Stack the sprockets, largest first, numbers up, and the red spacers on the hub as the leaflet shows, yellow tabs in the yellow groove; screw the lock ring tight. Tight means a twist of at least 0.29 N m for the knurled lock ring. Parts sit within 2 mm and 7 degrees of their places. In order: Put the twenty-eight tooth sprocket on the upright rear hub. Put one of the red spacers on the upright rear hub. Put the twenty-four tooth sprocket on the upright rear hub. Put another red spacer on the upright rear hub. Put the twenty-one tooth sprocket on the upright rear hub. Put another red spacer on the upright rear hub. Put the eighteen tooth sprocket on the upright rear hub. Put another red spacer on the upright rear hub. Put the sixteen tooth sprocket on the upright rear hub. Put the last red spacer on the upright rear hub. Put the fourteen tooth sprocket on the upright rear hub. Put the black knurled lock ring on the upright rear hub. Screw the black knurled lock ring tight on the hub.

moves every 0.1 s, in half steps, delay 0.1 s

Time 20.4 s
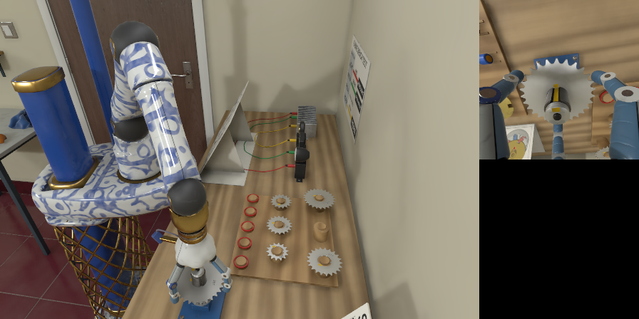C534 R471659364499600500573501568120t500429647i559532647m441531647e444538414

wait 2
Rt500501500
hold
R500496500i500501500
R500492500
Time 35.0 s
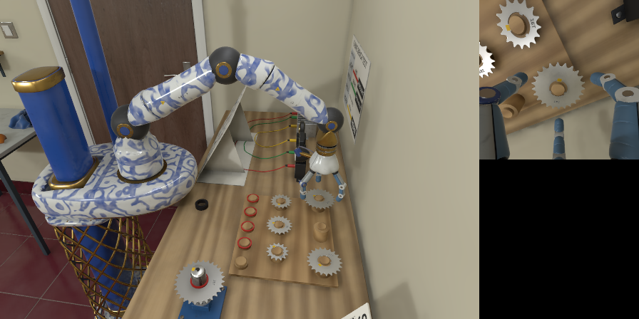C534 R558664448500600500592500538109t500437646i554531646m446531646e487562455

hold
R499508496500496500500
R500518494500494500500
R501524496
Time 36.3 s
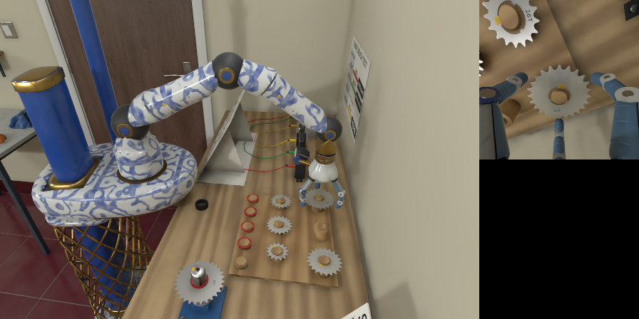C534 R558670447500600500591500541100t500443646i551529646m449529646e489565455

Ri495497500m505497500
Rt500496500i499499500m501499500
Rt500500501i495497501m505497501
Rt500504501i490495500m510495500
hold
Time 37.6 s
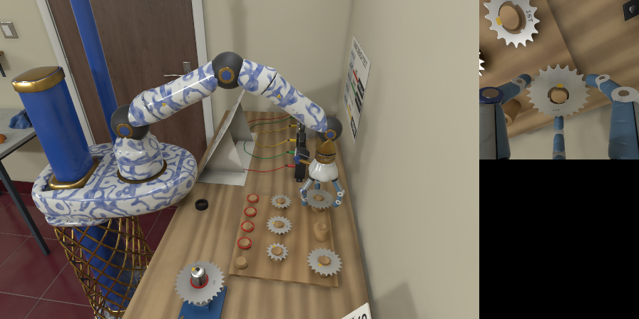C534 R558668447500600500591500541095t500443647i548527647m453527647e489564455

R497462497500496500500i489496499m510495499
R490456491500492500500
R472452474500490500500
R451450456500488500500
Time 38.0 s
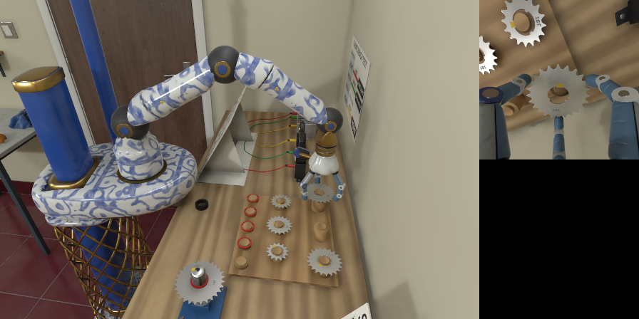C534 R556659445500600500589500545095t500443647i547527647m452527647e484557453

R434462438500486500500
R425474429501486502500
R422480425501488502500
R422480425499488503500
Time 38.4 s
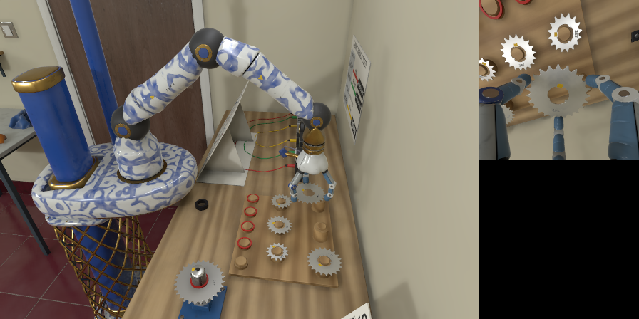C534 R542653432500600500585499553095t500443647i547527647m452527647e474545446

R419482424499488503500
R419482424501488502500i491495500
R419480424501486502500
R422480425498486501500
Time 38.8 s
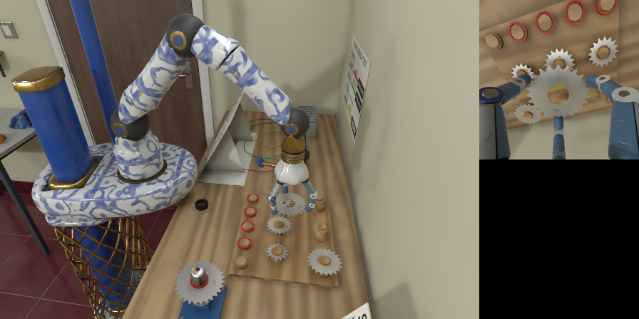C534 R523649414500600500579499562095t500443647i548527647m453527646e462537439

R422482425498488501500e457476481
R421482424501488502500
R420482426501488502500
R420482426501488502500
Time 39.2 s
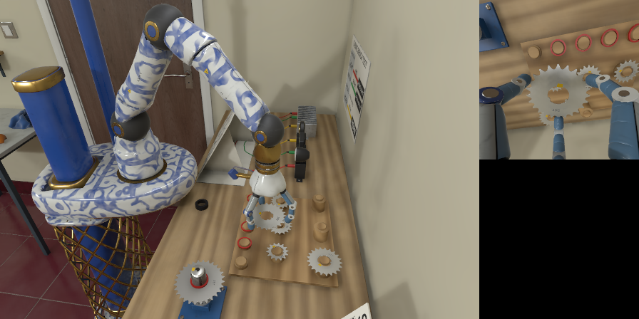C534 R508646400501600500573499568095t500443647i548527647m453527646e452532434

R422482425499488503500
R421484424498486501500
R419488424500486500500
R419492424501488502500
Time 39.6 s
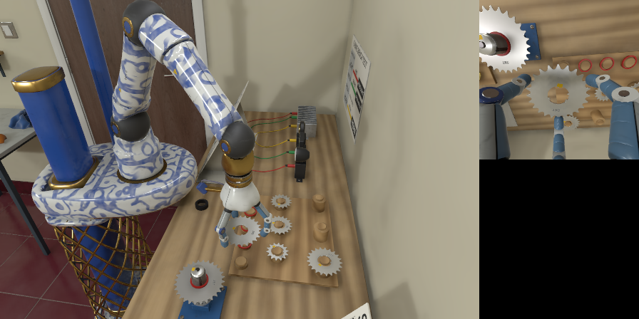C534 R489642382501600500565499576095t500443647i548527647m453527646e444530429

R421496424499488503500
R424500427498488501500
R438514443500488500500
R457526462500488500500
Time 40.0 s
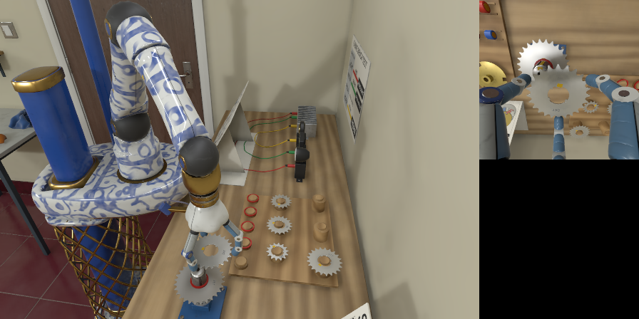C534 R473643367500600501558499582095t500443647i548527647m453527646e439531422

R480526479498490501500
R494520494498492501500
R500510500
R501504502
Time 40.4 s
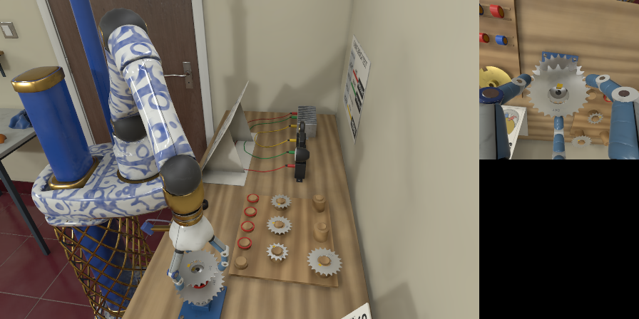C534 R470647364500600500552500585095t500443647i548527647m453527646e439533419

hold
hold
R500502500
R500504500
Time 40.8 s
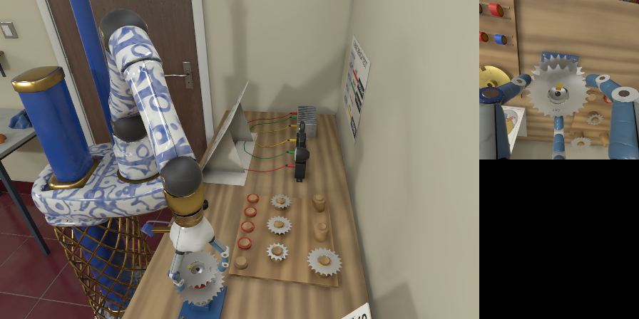C534 R470648364500600500553500585095t500443647i548527647m453527646e439533418

R500508500
R500508500
R500508500
R500506500
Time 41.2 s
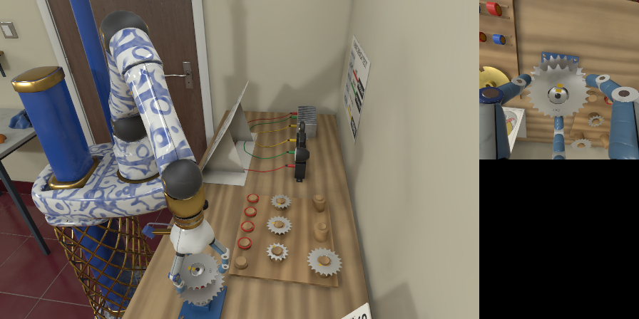C534 R470650364500600500553500585095t500443647i548527647m453527646e439534418

hold
R500500500
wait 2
R500500500
R500502500
R500502500
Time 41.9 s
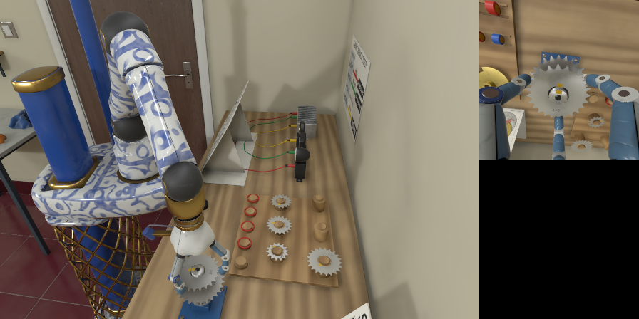C534 R470650364500600500553500585095t500443647i548527647m453527646e440534417

R500502500
hold
R500502500
hold
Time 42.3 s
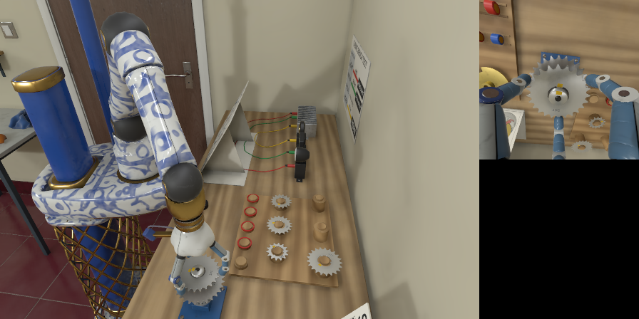C534 R470651364500600500553500585095t500443647i548527647m453527646e440535417

hold
R500500500
R500502500
hold
R499504503
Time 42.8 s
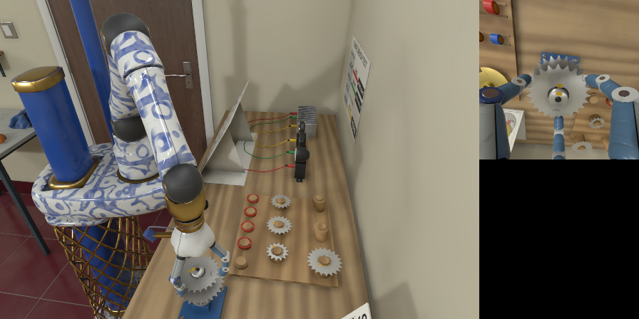C534 R470652364500600500553500585095t500443647i548527647m453527646e440535417

R499506503
R500498500
hold
hold
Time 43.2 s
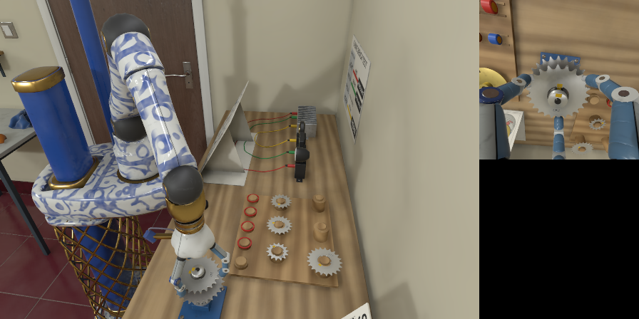C534 R470652364500600500553500585095t500443647i548527647m453527646e440535417

hold
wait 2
R500504500
R500510500
R500512500
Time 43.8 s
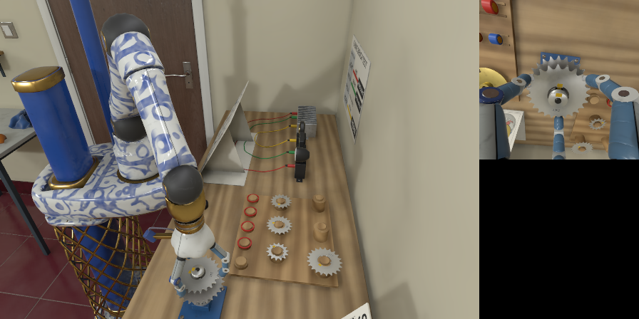C534 R470653364500600500553500585095t500443647i548527647m453527646e440535416

R500510500
R500510500
R500510500
R500510500
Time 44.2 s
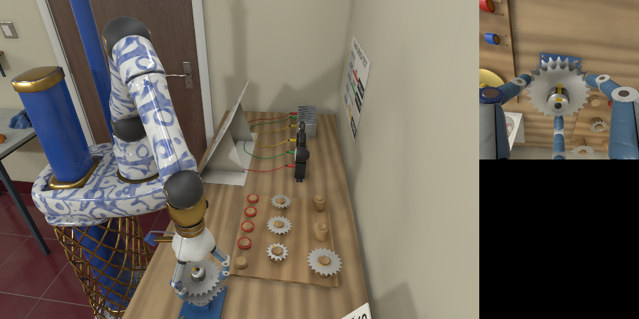C534 R470656364500600500553500585095t500443647i548527647m453527646e441536415

R499510503
hold
R500500500
R500500500
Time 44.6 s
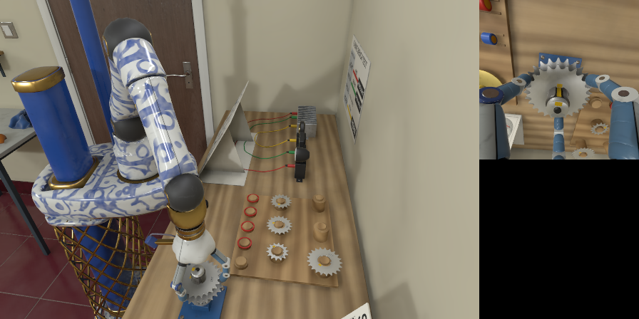C534 R470657364500600500553500585095t500443647i548527647m453527646e441537414

hold
Rt500505500i493496500m508496500
Rt500502500i497499500m503499500
Rt500499500i501500500m499500500
Rt500499500i501501500m499501500
Rt500498500i502501500m499501500
Rt500497500m498501500
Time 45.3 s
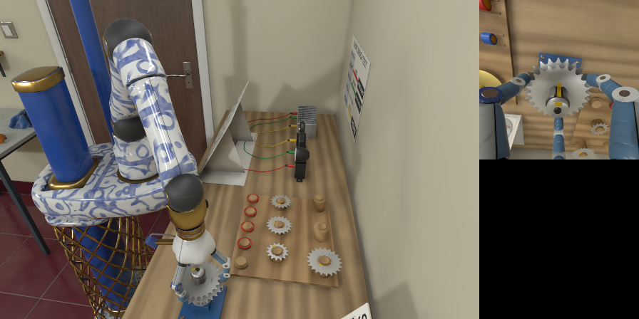C534 R470657364500600500553500585099t500441647i549528647m451528646e441537414

Rt500495500i505503500m494503500
Rt500497500m495503500
Ri503503500
hold
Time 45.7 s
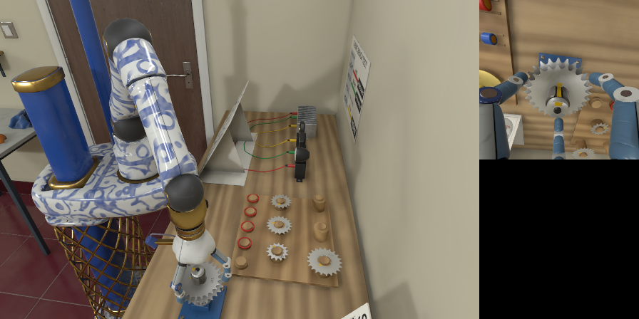C534 R470657364500600500553500585109t500437647i554531647m446531646e441537414

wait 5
R500496500
R500490500
R500480500
R500472500
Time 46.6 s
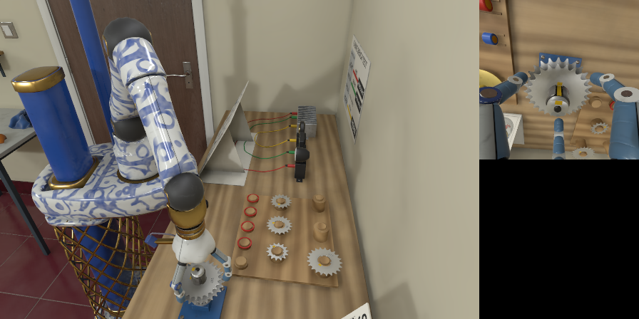C534 R470655364500600500553500585109t500437647i554531647m446531646e441536415

R500462500
R500458500
R500462500
R500472500
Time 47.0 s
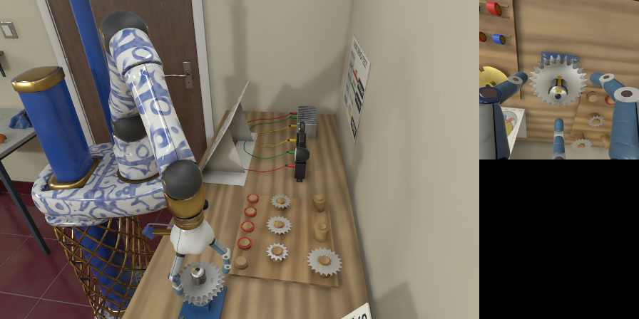C534 R470646364500600500553500585109t500437647i554531647m446531646e438533419

R500484500
R500494500
hold
hold
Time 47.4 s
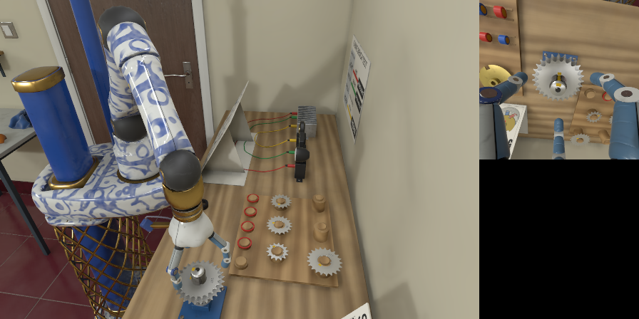C534 R470644364500600500553500585109t500437647i554531647m446531646e438532420

R509500514t500508500i496497500m505497500
R519498530t500514500i491495500m510495500
R530496549i490494500m511494500
R537498565i490494500m511494500
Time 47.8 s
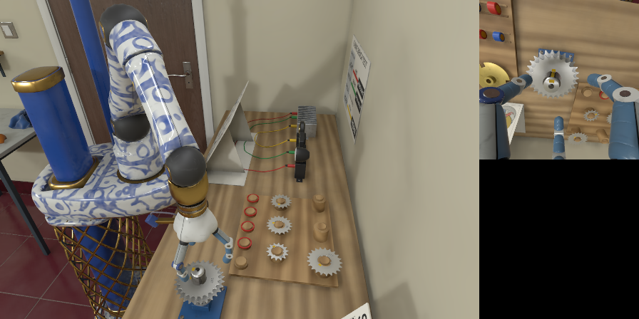C534 R475644372500600500553500585086t500450647i545526647m456525646e438531423

R546500577i490494500m511494500
R549508582t500503500i490494500m511494500
R549522582t500506500i490494500m510494500
R546536579t500511500i495497500m504498500
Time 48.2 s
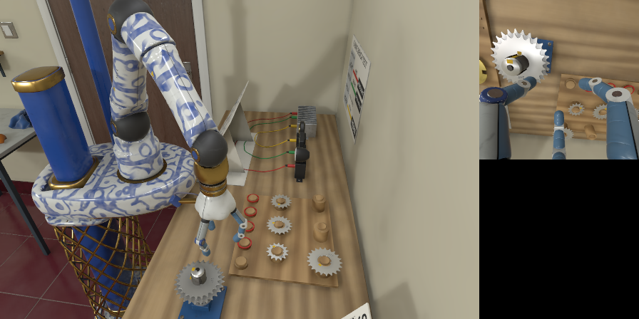C534 R484646387500600500553500585067t500454647i535520647m467519647e442529430

R544548574t500512500i495497500m504498500
R541558570t500503499i494497499m505497499
R537566564t500510497i483490495m516491495
R531572555t500503499i497498499m502499499
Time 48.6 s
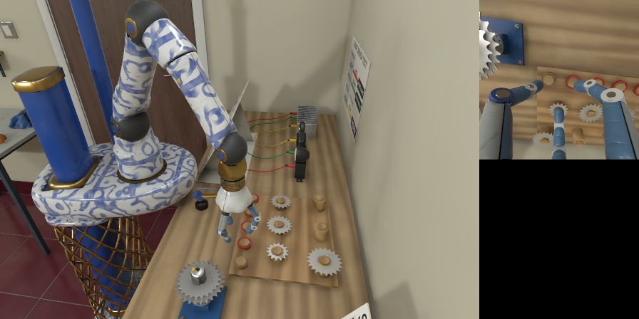C534 R494661404500600500553500585041t500467645i523513645m477513644e451532431

R524570538t500511498i492495497m508495498
R514560523t500498501i508504502m493504502
R506540513i507504502m494504502
R502524506m493504502
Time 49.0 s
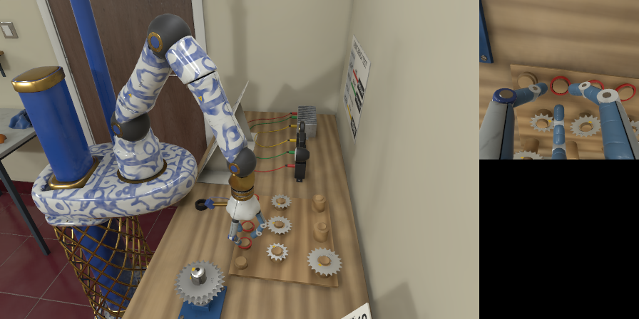C534 R497672409500600500553500585049t500467646i528516646m473516646e460539429

R501510502500500500500
hold
hold
R500508500
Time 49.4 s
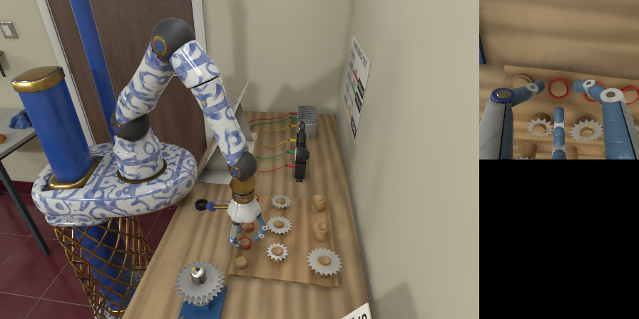C534 R497673409500600500553500585052t500466646i529517647m471517646e461540429

R497516499
R499518498
R500518500
R500514500
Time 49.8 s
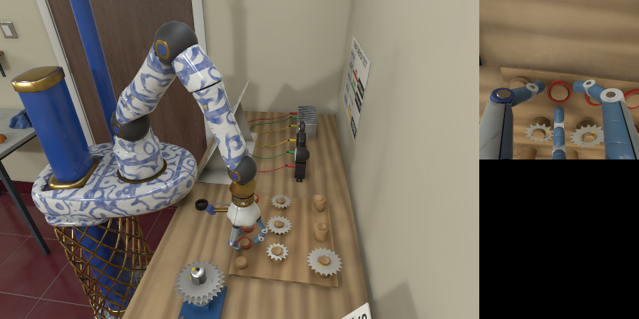C534 R496677409500600500553500585052t500466646i529517647m471517646e463542428

R500510500
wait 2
R500500500
hold
Rt500502500i498499500m502499500
Rt500504500i496498500m504498500
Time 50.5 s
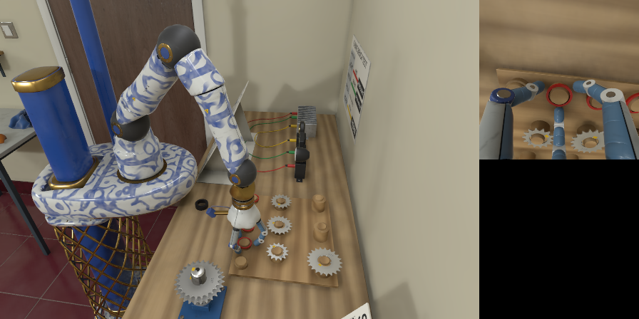C534 R496678409500600500553500585050t500467646i529516647m472516646e464543427

Ri496498500
Rt500504500i496498500m504498500
Rt500504500i496498500m504498500
hold
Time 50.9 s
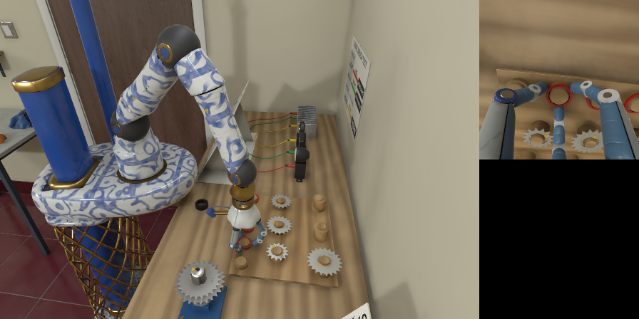C534 R496678409500600500553500585041t500471646i525514647m476514647e464543427

Ri496498499m503498499
Rt500508497i488493495m511493495
Rt500514494i481489490m519489490
Rt500516494i480488490m520488490
Rt500515494
